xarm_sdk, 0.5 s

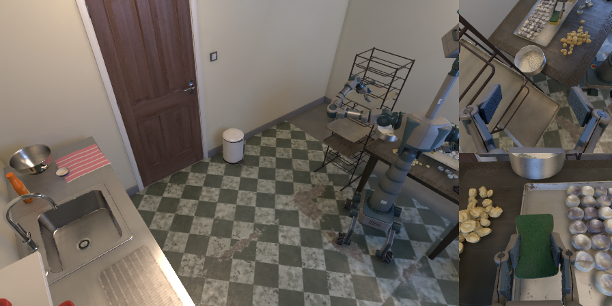R 428 -239 807, 31 75 -58, 92 -39 0, 45. L 385 345 1161, 30 -69 -66, -95 -13 -29, 96. Base. Camera -1864 485 2256, 67 34 -66, 45 -89 0
right.set_servo_cartesian([427.7, -239.3, 807.4, -179.7, -54.7, 67.1])
right.set_gripper_position(398)
left.set_servo_cartesian([384.5, 344.6, 1160.5, -155.8, -43.9, -99.7])
left.set_gripper_position(850)
base.move(0.0, 0.0, 0.0)

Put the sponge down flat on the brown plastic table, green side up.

right.set_servo_cartesian([441.6, -231.6, 756.2, -180.2, -54.5, 67.1])
right.set_gripper_position(377)
left.set_servo_cartesian([384.3, 344.6, 1160.5, -155.8, -44.0, -99.7])
base.move(0.1, -0.1, 0.0)
